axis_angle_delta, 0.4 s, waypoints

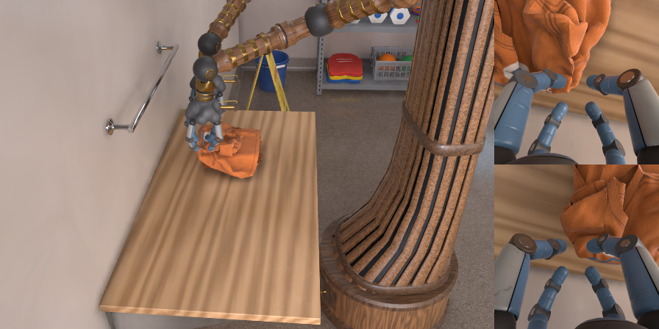R 741 -143 134, 11 3 -99, 63 77 9, 49, tips 0 -35 179, 35 0 179, 0 34 178, -34 0 178. L 753 46 134, 10 -4 -99, -74 66 -10, 50, tips 0 34 179, 35 0 179, 0 -35 179, -34 0 179. Base. Camera 675 1546 1080, -4 -82 -57, -100 7 -3

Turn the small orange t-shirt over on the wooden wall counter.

right position: -10.0 -3.3 10.1; rotation: 0.67 0.74 0.03 9.7; gripper: 4.9; thumb: 0.0 -0.1 0.0; index: 0.0 0.0 0.0; middle: 0.0 0.0 0.0; ring: 0.0 0.0 0.0
left position: -9.4 4.5 10.1; rotation: -0.61 0.79 -0.04 9.7; gripper: 5.0; thumb: 0.0 0.0 0.0; index: 0.0 0.0 0.0; middle: 0.0 0.0 0.0; ring: -0.1 0.0 0.1
base: 0.0 0.0 0.0
